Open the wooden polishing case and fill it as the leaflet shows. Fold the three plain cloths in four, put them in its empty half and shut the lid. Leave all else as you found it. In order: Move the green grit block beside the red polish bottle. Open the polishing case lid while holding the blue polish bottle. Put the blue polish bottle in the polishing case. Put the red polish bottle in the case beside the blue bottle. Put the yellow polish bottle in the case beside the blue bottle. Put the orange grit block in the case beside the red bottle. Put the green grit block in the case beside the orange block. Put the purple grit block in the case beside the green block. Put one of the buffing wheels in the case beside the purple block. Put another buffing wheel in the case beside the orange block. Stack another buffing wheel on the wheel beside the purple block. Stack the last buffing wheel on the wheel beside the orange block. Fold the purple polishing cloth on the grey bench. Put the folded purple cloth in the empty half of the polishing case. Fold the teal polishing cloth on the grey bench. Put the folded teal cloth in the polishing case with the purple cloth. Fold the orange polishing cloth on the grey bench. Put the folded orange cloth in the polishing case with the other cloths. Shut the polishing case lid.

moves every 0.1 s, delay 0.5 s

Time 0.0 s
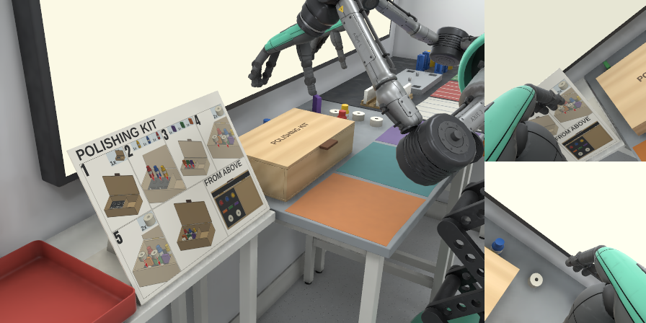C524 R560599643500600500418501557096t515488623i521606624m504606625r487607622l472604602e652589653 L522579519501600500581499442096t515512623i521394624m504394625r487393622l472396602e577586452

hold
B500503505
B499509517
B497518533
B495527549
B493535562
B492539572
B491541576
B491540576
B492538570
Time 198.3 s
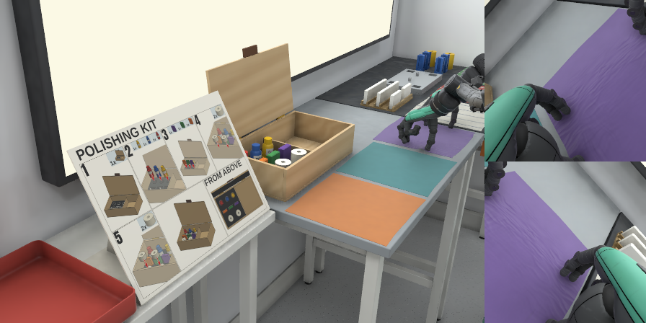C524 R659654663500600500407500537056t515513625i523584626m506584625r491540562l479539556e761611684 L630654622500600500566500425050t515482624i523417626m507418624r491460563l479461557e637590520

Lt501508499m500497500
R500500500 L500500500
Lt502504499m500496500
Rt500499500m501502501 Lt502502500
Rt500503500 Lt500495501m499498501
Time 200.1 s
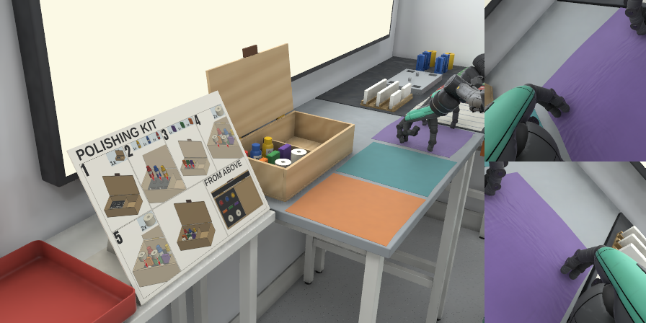C524 R658654663499600500407499538072t515504624i524590625m506591626r490540566l479539560e761611684 L629654623500600501566501425075t515498624i523409626m507407626r490460566l479461560e637590519

R498502501 L497502503
R499503500m500501500 L498504501
R500503499 L500504500
R500502500 L501503500
R500502500 L501502500
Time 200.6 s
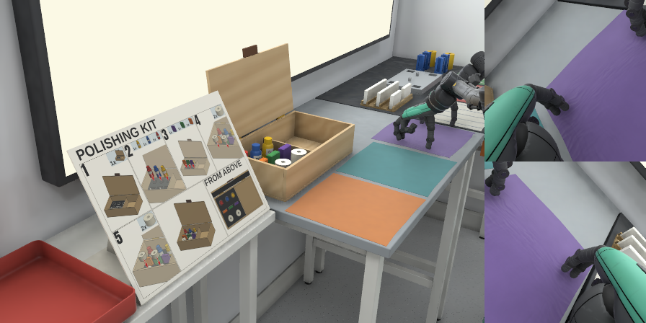C524 R657653664500600499407501538078t515500624i524594625m506593626r490540566l479539560e760611684 L627653625501600499566499425079t515500624i523407625m507406625r490460566l479461560e636589522

hold
L500501500m499500501
hold
hold
Rt500502500i500498500m500498500 Lt500498500i500502500m500502500
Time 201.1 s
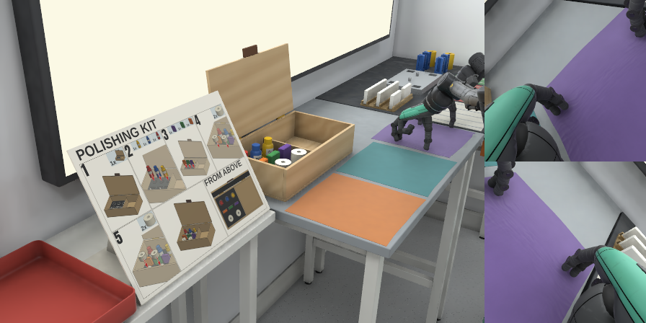C524 R656654664501600499407501538080t515499624i524594625m506594625r490540566l479539560e759611684 L627654625501600499567499425080t515501624i523406625m507406625r490460566l479461560e637590523

Lm500502500
Rt500503500i500499500m500499500 Li500503500m500501500
Rt500508501i500497500m500496500r500500499l500500499 L500501500t500493501i500505501m500504501r500500499l500500499
R500501499t500504500m500497500r499500500l500501500 Lt501485500i500509501m500508500r500500497l500500497
Rt500504500i500498500m500498500 L501501501t501477499i500512500m500512499l501500497
Rt500510500i499495500m500495500r500501499l500500499 Lt501479498i499511500m500512499r500500497
Rt501516499i499492500m500492500r500500497l501500497 Li500510499m500510499r500500497l501499497
Rt501513500 Lt500494499i500509499m500508500
Rt501509499i500494500m500493500r500500497 Lt500501500i500505499m500504500l500500499
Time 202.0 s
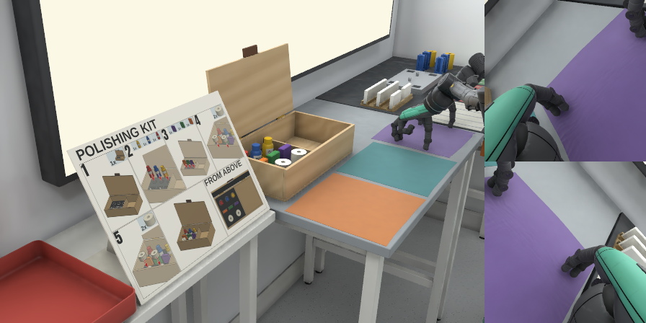C524 R656654664501600500407501538071t515505625i524591625m506592625r490540565l479539559e759611683 L627654625500600500566499425068t515494625i523412626m506409625r490460565l478461559e637590523

Rt500503500i500495500m500494500r500500497l501501498 Lt499509501i500497500m500498501r500500502l501500501
Rt499500500l500500498 Lt499516501i500490501m500491501l500500502
Ri500496500r500501497l500500498 Lt499517501i500488501m500490501l500500502
R500501500m500498500r500501499l500500499 Lt500515501i500490501m500490501r500500502
Rr500501500 Lt500508500i501493500m500493500r500500502l500500502
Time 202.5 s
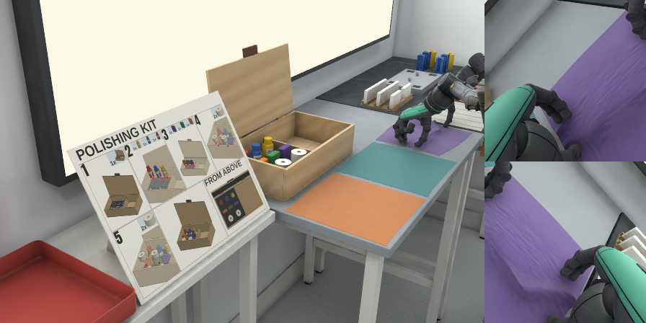C524 R656654664501600500407501538049t516520624i523583625m506584625r490540563l479539557e759611683 L627654626501600499566499425034t516474623i523426625m506424624r490460561l479460555e637590523

Rt500499500r500500502l500500501 Lt500502500i501495500r500500502
Rr500500502l500500502 Lr500500502l500500502
Rt500498500r500500502
Rt500495500i500502500m500502500r500500502l500500502 Lt501491500i499504500m500504500r500499500
R500501499t500491500i500504500m500505500r500500502l501499503 L500501501t501483499i499509500m500509500r500500497l500500498
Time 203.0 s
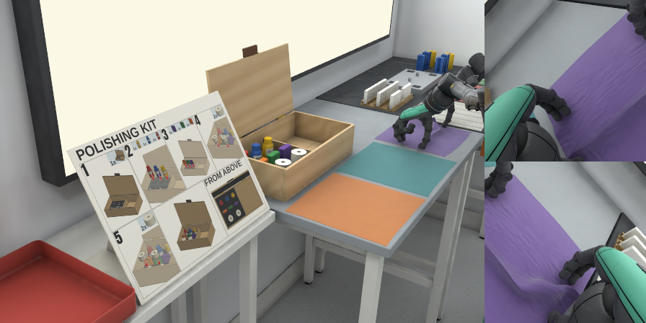C524 R656654664501600499407501538044t515520624i523579625m506579625r490541560l479540554e759611683 L627654626501600500566499425064t515493625i523414626m506414625r490460564l479460557e637590523

Rt500491500i500505500m500506500r500500502 Lt501477498i499512500m500512499l501500497
Ri501505500r500500502l500500502 Lt501482497i499511499m500511499r500500497
Ri501504500m500503501r500500502l500500501 Lt500491498i500509499m500508499r500500497l501499498
Ri501503500m500502501 Lt500499500i500507499m500506500r500500497l501499498
Rm500502501 Lt500503501l500500498
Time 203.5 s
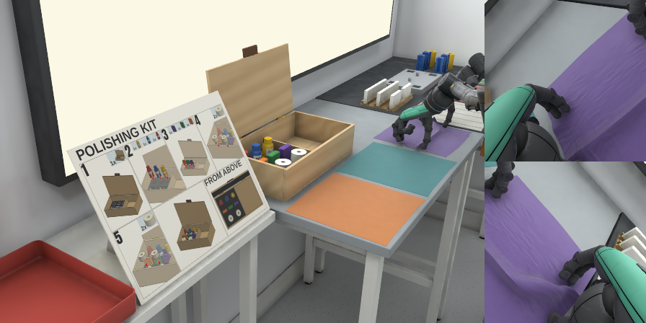C524 R656654664501600499407501538053t515514624i523581625m506581625r490541563l479539558e759611683 L627654626501600500566499425052t515483624i523416626m506417625r490460564l478460558e637590523

Rt500502500i500498500m500499500 Lt500504502i500501501m500500501r500500499
Lt499509502i500496501m500495501r500500502l500501501
Rm500498500 Lt499514501i501492500m500491501r500501503
Ri500498500m500498501 Lt499515501i501491500m500491501r500500502
Lt500514500i501493500r500500502l500500502
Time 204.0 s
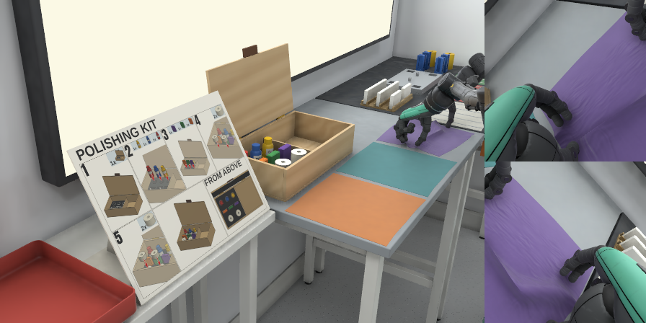C524 R656654664501600500407501538061t515509624i524586625m506584625r490541566l479539559e759611683 L627654626501600499566499425029t516472623i523427625m506428624r490460560l479460555e637590523

Lt500512500i500497500r500500502
Lt500510500m500496500
Lt500503500r500500502l500500502
Lt500498500
Rt500503500i500499500m500499500 Lt500495500i500502500m500500501
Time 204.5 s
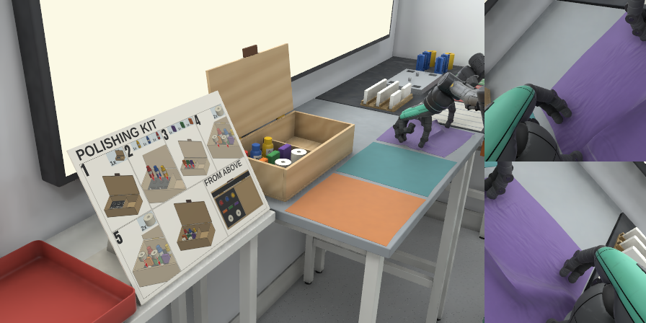C524 R656654664501600500407501538057t515511624i524583625m506583625r490541566l479539559e759611683 L627654626501600499566499425050t515484624i524418625m506420625r491460563l479461556e636590523

R500502500t500507500i499496500m500497499r500500499l500500499 L500501500t501487500i500506500m500505500r499499499l500500499
Rt500502500i500499500m500499500r500500501l501500500 Lt501480498i499510500m500509499r500500497l501500497
Rt500506500i500496500m500496500r500500499l500500499 Lt501480497i499511499m500511498
R500501500t500500501i500498500m500498500r500500501l500500501 Lt501487498i499509499m500509499r500500497
Rt500503500m500499500 Lt500496500m500506500r500500497l501499498
Rt501509499i499495500m500496500r500500499l500500499 L500501501t500501501i500503500m500502501l500500498
